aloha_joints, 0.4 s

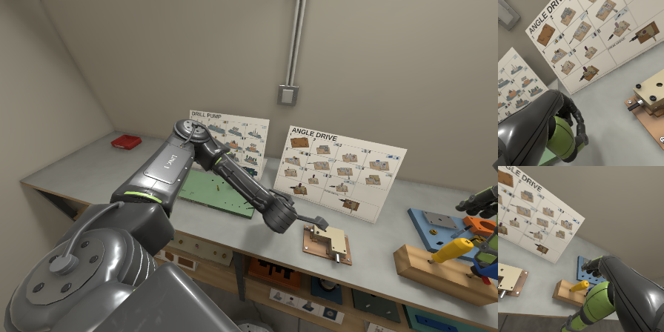R joints 92 52 -64 121 -110 98 -117, 457 -193 314, 0 0 -100, 100 0 0, 96, tips 15 -12 123, 21 106 124, 4 106 125, -13 107 122, -28 104 102. L joints 91 36 -117 126 35 -89 120, 439 152 75, 10 5 -99, -93 -34 -11, 0, tips 17 -39 106, 19 -51 108, 6 -44 68, -10 -42 60, -22 -41 54. Torso joints 458. Base. Head 36 40. Camera 93 49 597, 62 45 -64, 58 -81 0
[1.580, 0.636, -2.035, 2.195, 0.612, -1.553, 2.094, 0.00, 0.017, -0.039, 0.106, 0.019, -0.051, 0.108, 0.006, -0.044, 0.068, -0.010, -0.042, 0.060, -0.022, -0.041, 0.054, 1.601, 0.901, -1.113, 2.106, -1.913, 1.716, -2.048, 1.00, 0.015, -0.012, 0.123, 0.021, 0.106, 0.124, 0.004, 0.106, 0.125, -0.013, 0.107, 0.122, -0.028, 0.104, 0.102, 0.458, 0.000, 0.000, 0.000, 0.620, 0.697]

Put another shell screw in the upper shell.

[1.596, 0.751, -2.013, 2.182, 0.718, -1.599, 2.160, 0.05, 0.018, -0.032, 0.107, 0.018, -0.061, 0.108, 0.007, -0.043, 0.073, -0.010, -0.040, 0.064, -0.022, -0.040, 0.057, 1.601, 0.901, -1.113, 2.105, -1.913, 1.715, -2.048, 1.00, 0.015, -0.012, 0.123, 0.021, 0.106, 0.124, 0.004, 0.106, 0.125, -0.013, 0.107, 0.122, -0.028, 0.104, 0.102, 0.458, 0.000, 0.000, 0.000, 0.622, 0.697]
